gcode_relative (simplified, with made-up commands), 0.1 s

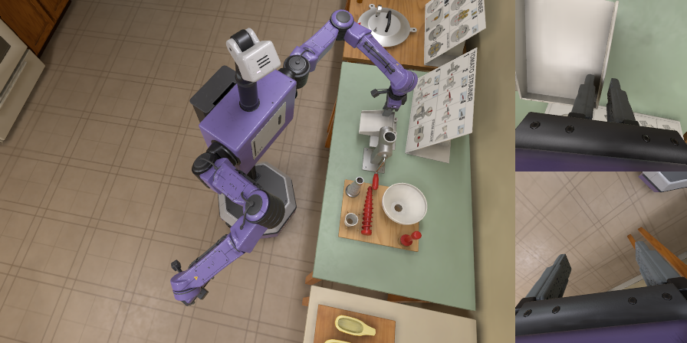R 247 -568 168, 0 0 -100, 0 100 0, 94. L 409 477 135, 0 0 -100, -43 90 0, 22. Base. Camera 486 -447 1378, -27 27 -93, 79 61 -5

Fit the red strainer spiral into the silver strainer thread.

T2 G91 G1 X-0.3 Y-0.8 Z14.8
